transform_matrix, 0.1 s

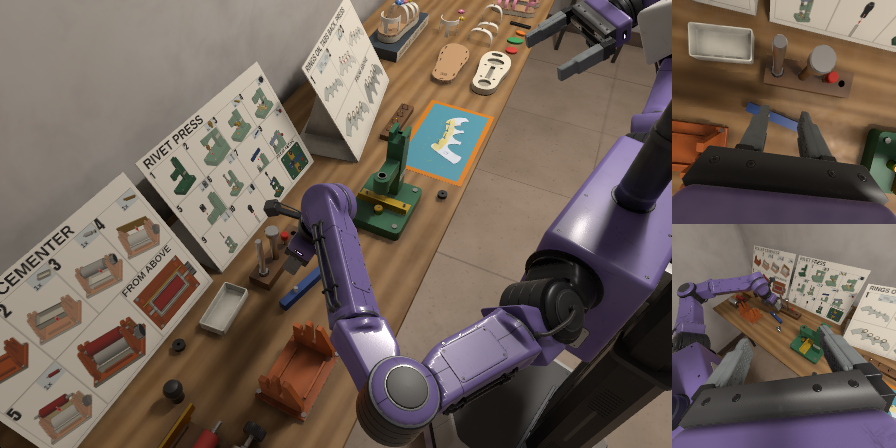R 290 -88 1206, 48 75 -46, 86 -51 6, 94. L 503 356 861, 36 8 -93, 24 -97 1, 41. Base. Camera 51 756 1649, 43 -50 -75, -75 -66 0
right matrix: 0.190 0.856 0.481 0.290 0.426 -0.513 0.745 -0.088 0.885 0.063 -0.462 1.206; gripper: 0.094
left matrix: 0.902 0.243 0.356 0.503 0.232 -0.970 0.076 0.356 0.363 0.014 -0.932 0.861; gripper: 0.041
base: 0.000 0.000 0.000

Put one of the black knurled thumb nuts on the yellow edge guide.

right matrix: 0.190 0.856 0.482 0.290 0.426 -0.514 0.745 -0.088 0.885 0.064 -0.462 1.206
left matrix: 0.872 0.243 0.425 0.518 0.219 -0.970 0.105 0.422 0.438 0.001 -0.899 0.857
